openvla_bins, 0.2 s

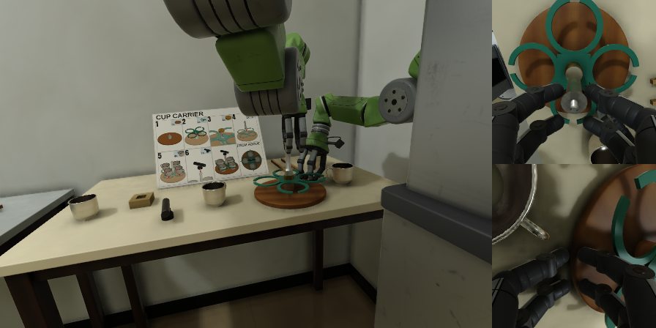R 212 43 776, -26 96 -7, -67 -23 -70, 8, tips 18 -12 146, 18 12 147, -18 12 147, -18 -11 147. L 140 -50 669, 8 96 26, 3 -26 97, 20, tips 19 18 147, 18 -18 147, -18 -18 147, -18 18 146. Base. Camera 1080, -8 -96 -26

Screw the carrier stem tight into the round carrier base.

128 128 128 128 128 128 0 128 128 128 128 128 128 128 128 128 128 128 128 126 126 134 121 47 107 41 128 128 128 128 128 128 128 128 128 128 128 128 128 128 128
